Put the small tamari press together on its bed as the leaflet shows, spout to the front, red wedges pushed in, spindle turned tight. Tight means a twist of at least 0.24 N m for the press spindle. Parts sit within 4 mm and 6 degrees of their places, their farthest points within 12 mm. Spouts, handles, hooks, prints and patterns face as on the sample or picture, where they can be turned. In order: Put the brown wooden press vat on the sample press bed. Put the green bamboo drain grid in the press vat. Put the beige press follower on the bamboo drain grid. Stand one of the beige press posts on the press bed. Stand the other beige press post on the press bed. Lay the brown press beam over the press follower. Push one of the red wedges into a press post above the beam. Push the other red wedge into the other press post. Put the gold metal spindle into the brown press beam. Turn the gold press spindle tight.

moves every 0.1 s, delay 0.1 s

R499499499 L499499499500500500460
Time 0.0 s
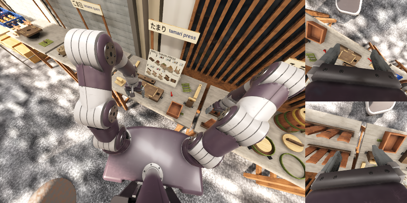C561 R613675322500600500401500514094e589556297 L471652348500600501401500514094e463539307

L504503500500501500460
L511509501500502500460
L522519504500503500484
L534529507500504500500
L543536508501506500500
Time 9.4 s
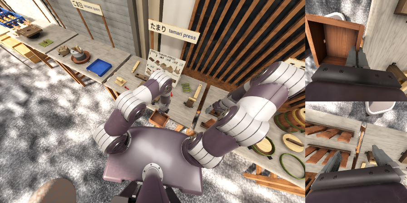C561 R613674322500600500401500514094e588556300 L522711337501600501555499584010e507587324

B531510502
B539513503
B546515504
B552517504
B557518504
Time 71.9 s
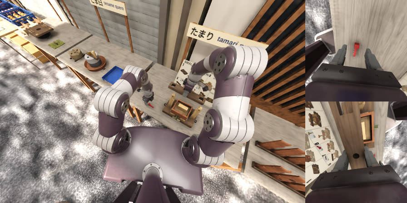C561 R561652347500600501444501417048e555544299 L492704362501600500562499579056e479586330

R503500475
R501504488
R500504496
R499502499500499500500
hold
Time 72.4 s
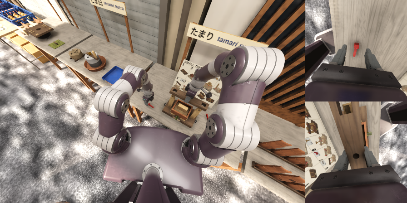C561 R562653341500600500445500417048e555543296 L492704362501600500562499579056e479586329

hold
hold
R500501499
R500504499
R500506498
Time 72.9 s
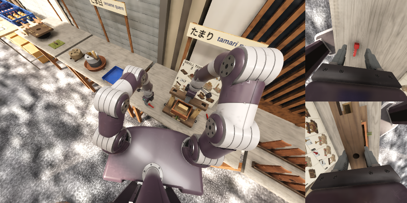C561 R562654341500600500445500416048e555543297 L492704362501600500562499579056e479586330

R500508498
R500509499
R500509499
R500512499
R499514499
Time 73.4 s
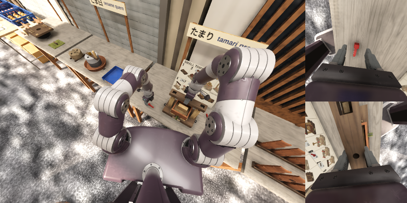C561 R563660341500600500445500416048e556546301 L492704362501600500562499579056e479586330

R499517498
R500519498
R500519499501501500500
R500518498
R500514498
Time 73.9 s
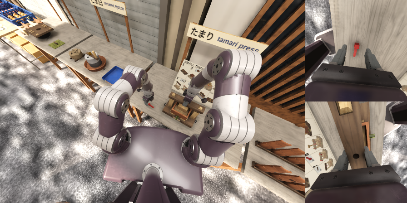C561 R563670341500600501444501417048e557552306 L492704362501600500562499579056e479586330

R500507498
hold
R500500499500500500500
R500499499
hold
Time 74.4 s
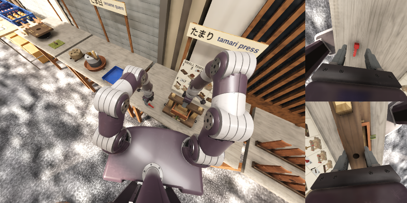C561 R563672340501600500444501417048e557553308 L492704362501600500562499579056e479586330

R499499499500500500522
hold
hold
R500499499
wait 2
R500495499
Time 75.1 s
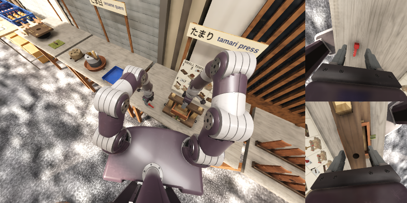C561 R563672340500600500444501417070e557553308 L492704362501600500562499579056e479586330

R501489500
R505482502500502500500
R511478504500504499500
R524479511500509499500
R537483518500513500500
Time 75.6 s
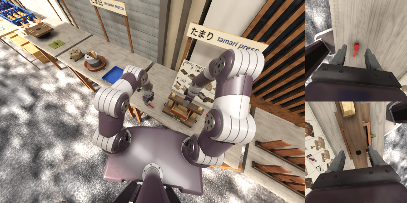C561 R566664342501600500441501419070e559549304 L492704362501600500562499579056e479586330

R547486523500516500500
R551490524500517500500
R550496518500518500500
R546504509500518499500
R539517494500519499500
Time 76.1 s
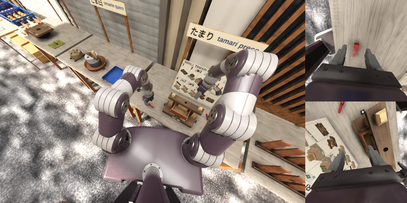C561 R592659352500600500419500441070e573554307 L492704362501600500562499579056e479586329

R533529480501519499500
R528538471501518499500
R526542467500518499500
R526543465500518499500
R526542465501518499500
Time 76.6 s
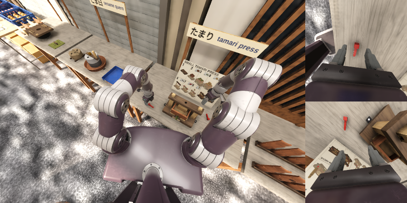C561 R609677341500600500404500472070e587565307 L492704362501600500562499579056e479586330

R525542466501518499500
R523541468500517499500
R518537473500514499500
R513530481500510499500
R506520489500506499500
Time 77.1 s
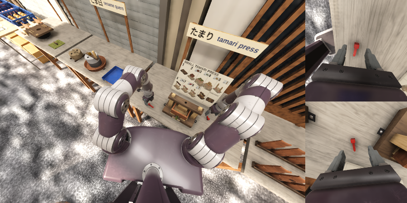C561 R621699325500600500400500501070e600580304 L492704362501600500562499579056e478586330

R501511495
hold
R499500499500500500500
hold
hold
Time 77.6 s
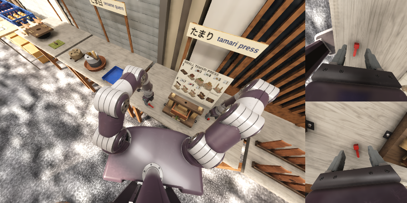C561 R623704323500600500400500505070e601582304 L492704362501600500562499579056e479586330

R499507499500500500470
R499515499
R499521499
R499522499
R499517499
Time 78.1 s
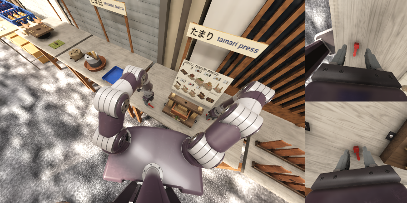C561 R623711323500600500400500505040e603590306 L492704362501600500562499579056e479586330

R499510499
R499504499
hold
hold
hold
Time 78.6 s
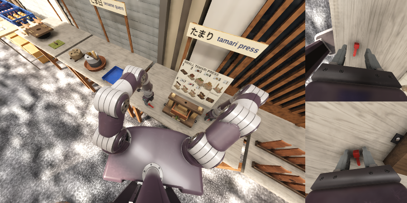C561 R622715323500600500400500505040e603593306 L492704362501600500562499579056e479586330

hold
hold
hold
R498498499
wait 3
R500499500500499500460
hold
R499499499500500500500
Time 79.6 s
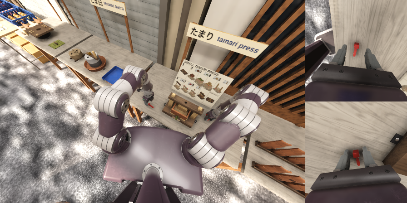C561 R622715323500600500400500504017e603593306 L492704362501600500562499579056e479586330

hold
hold
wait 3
R499493499
R498485499500501500500
R494470499500502500500
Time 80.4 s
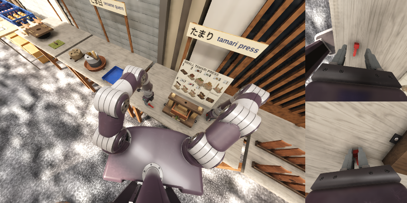C561 R622712323500600500400500505017e603590306 L491704362501600500562499579056e479586330

R488457498500504500500
R483446497500507500500
R478440496500509501500
R476437496500510501500
R476437497499510501500
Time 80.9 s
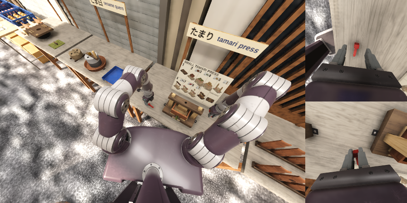C561 R613684322501600501402501518017e591564300 L492704362501600500562499579056e479586330

R476437497499510501500
R475438496499510501500
R471443494499510501500
R466452492500510501500
R456468488500510501500
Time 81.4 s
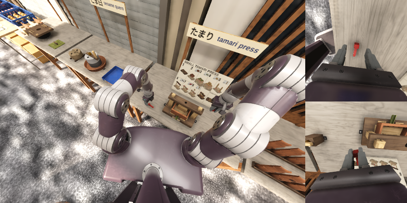C561 R599654320501600501407501535017e572541285 L492704362501600500562499579056e479586330

R448484484499511502500
R448502480499510502500
R454516478500510501500e486498498
R469528481500508501500
R484533486500506501500
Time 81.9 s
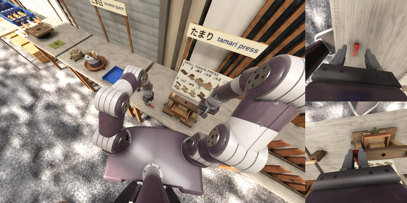C561 R576657311501600500414501551017e562539282 L492705362501600500562499579056e479587330

R494526493500504501500
R498514497
R499505498501501500500
hold
hold
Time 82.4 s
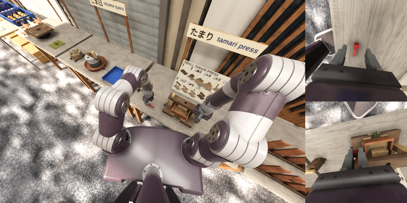C561 R574666309500600500416500555017e564543287 L492705362501600500562499579056e479587330

hold
R500500502 L500507500500501501484
R501501504 L500515501
R502501505 L500520501
R502501506 L500520501501500500500
